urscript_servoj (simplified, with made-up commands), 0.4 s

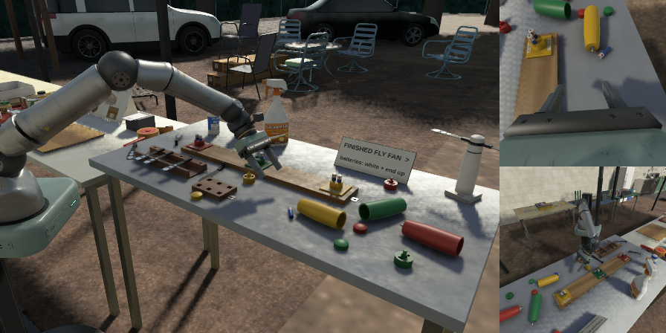R joints -10 52 21 72 -72 59 -76, 751 137 76, 53 -47 -71, -66 -75 0, 71. Torso joints 501. Base. Camera 683 -922 566, 1 91 -41, 100 -1 0
servoj([-0.1725, 0.9088, 0.3752, 1.2600, -1.2625, 1.0282, -1.3349])
rq_move(90)
set_torso([0.501])
set_base([0.000, 0.000, 0.0000])

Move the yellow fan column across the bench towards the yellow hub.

servoj([-0.0640, 1.0228, 0.3822, 1.0393, -1.2460, 1.0064, -1.5042])
set_torso([0.499])
set_base([0.000, 0.000, 0.0006])
